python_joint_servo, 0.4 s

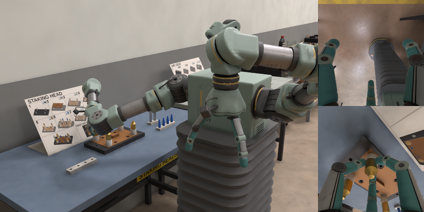R joints 59 38 88 95 54 147 158, 136 -691 75, 0 0 -100, -97 -26 0, 27, tips 0 -21 146, 21 6 145, -15 14 146. L joints 128 38 -105 89 -105 125 -53, 486 229 366, 0 0 -100, 51 -86 0, 142, tips 0 82 147, 71 -41 147, -71 -41 147. Torso joints 393. Base. Camera 1139 570 698, -74 -61 -30, -63 77 -2
right.servo_j([1.031, 0.668, 1.539, 1.651, 0.950, 2.569, 2.757])
right.gripper.move(0.027)
right.move_thumb(0.000, -0.021, 0.146)
right.move_index(0.021, 0.006, 0.145)
right.move_middle(-0.015, 0.014, 0.146)
left.servo_j([2.235, 0.664, -1.826, 1.547, -1.826, 2.180, -0.933])
left.gripper.move(0.142)
left.move_thumb(0.000, 0.082, 0.147)
left.move_index(0.071, -0.041, 0.147)
left.move_middle(-0.071, -0.041, 0.147)
torso.move(0.393)
base.move(0.000, 0.000, 0.000)

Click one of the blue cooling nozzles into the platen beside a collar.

right.servo_j([1.089, 0.679, 1.513, 1.662, 0.901, 2.561, 2.735])
right.gripper.move(0.039)
right.move_thumb(0.000, -0.027, 0.146)
right.move_index(0.024, 0.012, 0.146)
right.move_middle(-0.024, 0.015, 0.147)
